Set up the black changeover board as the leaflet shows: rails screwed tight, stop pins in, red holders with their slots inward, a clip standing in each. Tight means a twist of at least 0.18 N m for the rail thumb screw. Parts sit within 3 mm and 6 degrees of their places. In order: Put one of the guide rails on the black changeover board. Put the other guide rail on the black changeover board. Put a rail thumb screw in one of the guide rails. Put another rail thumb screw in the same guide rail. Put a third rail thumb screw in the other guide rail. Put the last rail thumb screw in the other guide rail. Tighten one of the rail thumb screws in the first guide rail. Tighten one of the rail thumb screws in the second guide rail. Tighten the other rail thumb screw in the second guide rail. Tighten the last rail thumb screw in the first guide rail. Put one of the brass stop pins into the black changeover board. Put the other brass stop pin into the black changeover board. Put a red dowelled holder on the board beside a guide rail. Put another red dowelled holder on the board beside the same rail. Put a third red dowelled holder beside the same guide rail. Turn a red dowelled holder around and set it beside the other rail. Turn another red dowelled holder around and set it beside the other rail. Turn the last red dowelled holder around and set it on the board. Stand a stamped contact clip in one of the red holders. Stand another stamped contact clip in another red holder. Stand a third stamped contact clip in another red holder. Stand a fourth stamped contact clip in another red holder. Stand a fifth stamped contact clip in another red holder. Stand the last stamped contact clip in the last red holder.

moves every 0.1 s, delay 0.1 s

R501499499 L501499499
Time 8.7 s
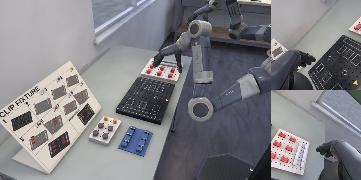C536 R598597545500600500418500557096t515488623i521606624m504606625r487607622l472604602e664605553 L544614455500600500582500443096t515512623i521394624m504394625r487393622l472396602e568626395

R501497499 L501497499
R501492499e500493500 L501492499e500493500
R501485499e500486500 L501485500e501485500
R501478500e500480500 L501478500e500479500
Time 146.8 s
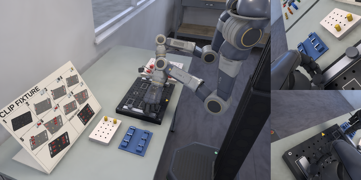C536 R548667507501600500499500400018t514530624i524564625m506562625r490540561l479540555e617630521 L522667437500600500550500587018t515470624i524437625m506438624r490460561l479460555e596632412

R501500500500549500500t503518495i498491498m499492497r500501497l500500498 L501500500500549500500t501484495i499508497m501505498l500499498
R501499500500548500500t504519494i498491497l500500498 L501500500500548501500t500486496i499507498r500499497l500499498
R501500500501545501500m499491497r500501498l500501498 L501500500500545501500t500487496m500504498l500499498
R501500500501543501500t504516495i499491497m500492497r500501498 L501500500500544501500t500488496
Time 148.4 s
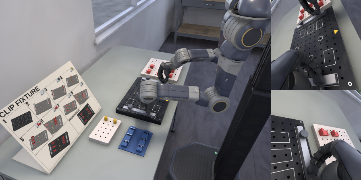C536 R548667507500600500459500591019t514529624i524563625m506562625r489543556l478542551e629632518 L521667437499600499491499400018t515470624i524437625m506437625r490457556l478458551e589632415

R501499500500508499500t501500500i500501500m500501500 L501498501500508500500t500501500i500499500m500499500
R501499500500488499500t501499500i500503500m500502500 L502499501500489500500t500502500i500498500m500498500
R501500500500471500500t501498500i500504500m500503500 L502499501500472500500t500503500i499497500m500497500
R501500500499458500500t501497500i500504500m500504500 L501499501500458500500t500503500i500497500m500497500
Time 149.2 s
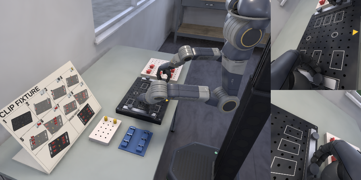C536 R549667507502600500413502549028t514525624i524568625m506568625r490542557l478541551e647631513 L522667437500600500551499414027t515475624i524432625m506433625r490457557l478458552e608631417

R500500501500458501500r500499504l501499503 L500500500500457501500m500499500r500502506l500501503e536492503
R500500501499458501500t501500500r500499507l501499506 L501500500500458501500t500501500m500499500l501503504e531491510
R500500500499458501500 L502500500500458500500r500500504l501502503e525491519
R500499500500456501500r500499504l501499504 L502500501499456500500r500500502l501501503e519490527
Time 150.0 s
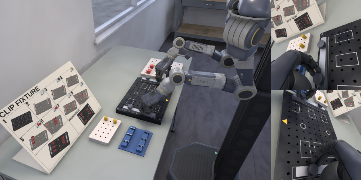C536 R548667507500600500431500428029t515525624i524568625m506568625r490540566l478539559e634632514 L522667437501600500596499529029t515475624i524431625m506431625r490460565l479461558e623625434

R501499499500455499500 L501500498499454500500
R501500499500457499500t500505500i499495500m500495500 L502500498499456500500t500496500i500505500m500504500e473501523
R501500499500460499500 L501500499499460501500
R501499500500470500500i500495500m500495500 L500499500500471501500i500505500m500504500
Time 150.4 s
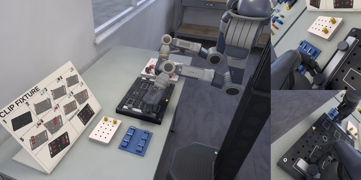C536 R548667507500600500491500400024t515527624i524566625m506566625r490540566l478539559e617630521 L522667437501600500556500583025t515474624i524434625m506433625r490459566l478461559e613625444

R501499500500486500500i500500499m500500499 L500498500500487501500t500497500i500503500m500503500
Rt500509497i499496498m500498498r500500498l501500498 L501499500500497500500i499502499m500501499
Rt501516495i498491497m500494497r500500497 Lt502489497i499506498m500504498r500500498l501499498
Rt502519494i499490497m500492497l501500497 Lt502481494i498510497m500508497r500500497
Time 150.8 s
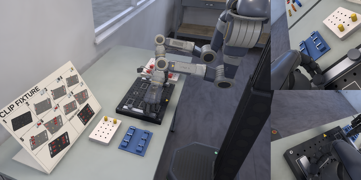C536 R548667507500600500511500401021t515529624i524565625m506564624r490541566l479539559e614629522 L522667437500600499539501592021t514472624i524436626m506436625r490459566l478461559e610623448

Rt502519494i499490497m500492497r500500497 Lt502481494l501499497
Rt501512497i499493499m500495499r500500497l501500498 Lt502481494i498511497m500508497r500500497
R502499498l501500498 L501499498i498512496m500508497r500500497l500500498
Rr500500497l500500498 Ll500500498
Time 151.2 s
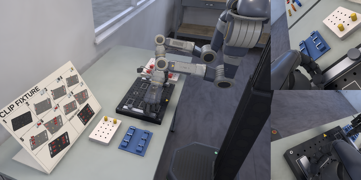C536 R548667507500600500511500401018t515530624i524564625m507563624r490540562l479539556e614629522 L522667437500600499539501592018t514470624i523437625m506437624r490459563l479460556e610623448

Rt501513496l500500498 Li499511497r500500497l500500498
Rt502515496i499493498r500501497l500500498
Rt502516495r500501497l500501498 Lt502482495i499509497m500506498r500499497l500499498
R501499499500502500500i499492497 L500500499500503500500t502484495i498508497l500499498
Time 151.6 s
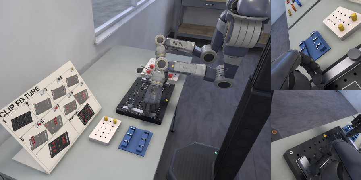C536 R548667507500600500511500401019t515529624i523563625m506562624r490541558l479539553e614629522 L522667437500600499539500592018t515471624i524438625m506438624r490460559l479460554e610623448

R501499499500516500500r500501498l500501499 L501500499501516500500t502485496m499505499r500499498
R501500499500531500500i499493498l500501499 L501500499501531500500t502486496i499507498m499504499r500499498l500499499e519509466
R501499499500540500500 L500500499501540500500i499507498l500499499e525502474
R501499499501543500500t503516495m499494498r500502499l500501499 L500500499500543500500t501487496r500499499e526497484
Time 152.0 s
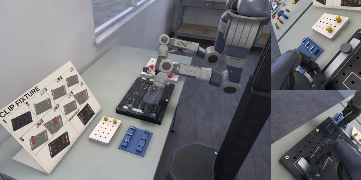C536 R548667507501600500479500402018t514530624i523563625m507562625r490542556l478541551e620631519 L522667437501600500567500574018t515471624i524437625m506438625r490458557l478459552e615626440

R501500499501545500500 L500500499500545500500r500499499
R501500499500545500500 L500500499500545500500
R501499499500545501500 L500500499500545500500
R501499499501544501500 L500500499500544500500t500486496i499508498
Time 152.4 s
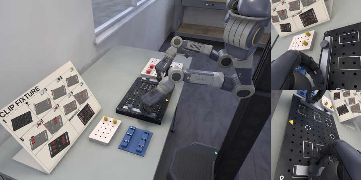C536 R548667507501600500422501438018t514530624i523563625m506563625r490543556l478542551e637632513 L522667437501600500599499516018t515471624i524437625m505438625r490457556l478458551e624625433

R501500499501544500500 L500500499500543501500
R501500499501543500500t505515496m500495498 L500500499500543500500
R501500499501542500500 L500500499500542500500
R501500499501542500500 L500500500501542500500
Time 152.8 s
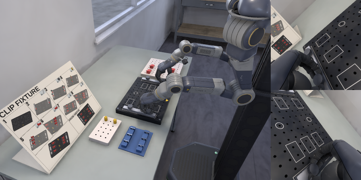C536 R548667507501600500400501507018t515530624i523564625m506563625r490543556l478542551e650630512 L521667437500600499584500445018t515471624i524438626m506438625r490457556l478458551e617629423

R500500498501542500500 L500500500500543500500
R500500498500543500500 L500500500500544499500t499487497i499506498m501503499
R500500499500547500500 L500500500500546499500
R500500499501551499500 L500500500500551499500t499487497m500502499
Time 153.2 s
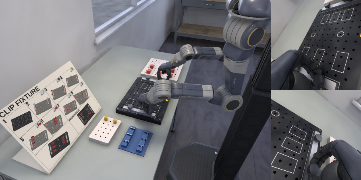C536 R549667507500600499420501560018t515531624i524564625m506563625r490543556l478542551e646631514 L521667437499600500540500408019t515472624i524438625m506439625r490457556l478458551e605632418

R500499499501549499500 L501500499500550499500t499488496
R500499500501543499500t503512496 L501499499500543499500t499489497i499505498m500501499e458495480
R500499500501529500500t501506498i499496499m500497499 L501499499500529499500t499495499i499503499m500501500
R500499500501512500500t500501500i500501500m500501500 Lt499500500i500501500m501500500
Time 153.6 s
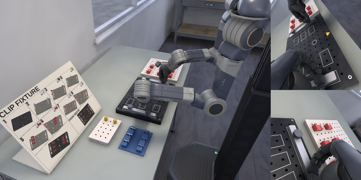C536 R548667507500600500479500598019t515530624i523564625m506563625r490543556l478542551e622631518 L521667437499600501470500405019t516471624i525436626m506438625r490457556l478458551e583631409

R501499500500492499500t501499500i500502500m500502500 L502499500499492499500t499503500i499500500m500499500
R501499500500474499500t501498500i500503500m500503500 L502500499499474499500t500504500i500499500m500497500
R501500501499461500500t501497500i500503500m500503500 L503501499499461499500t500504500i500497499m500496500
R501500501499452500500 L503500499499452500500m500496500
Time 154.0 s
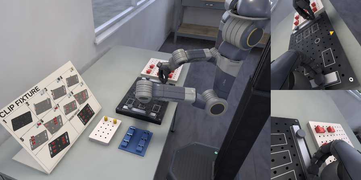C536 R548667507501600499448501586024t515528624i523567625m506566625r490543556l478542551e632632517 L521667437500600500503500400025t515475624i525434626m506435625r490457556l478458551e592632412

R501499500500450501500t500498500r500499501l500500501 L502500499500450500500t500501500i500497500m500497500r500501501l500501501
R501499500500453501500m500501500r500498504l500499504 L502500499500453500500i499498500r500501502
R501500501500456501500t500499500l500499503 L501500499500456500500m500498500r500502506l501502505
R500500501500458501500m501501500r500498506l501498505 L501500500500458500500r500501505l501501503
